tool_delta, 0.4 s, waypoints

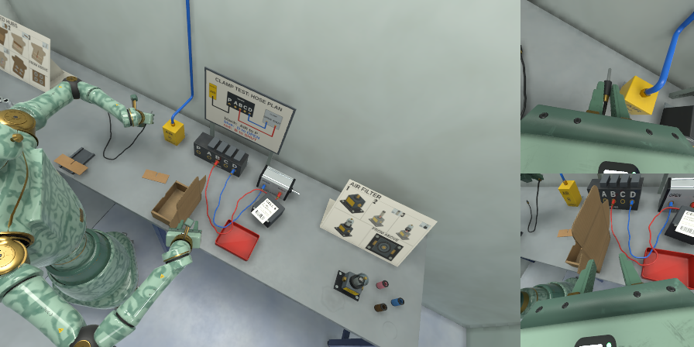R -103 965 379, 2 62 78, 100 -2 -1, 42. L -386 1027 953, 10 68 73, 99 -2 -12, 13. Base. Camera 2064, 14 83 54, 99 -17 0

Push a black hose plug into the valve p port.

R500500500 L392606473479500514488 B500500500
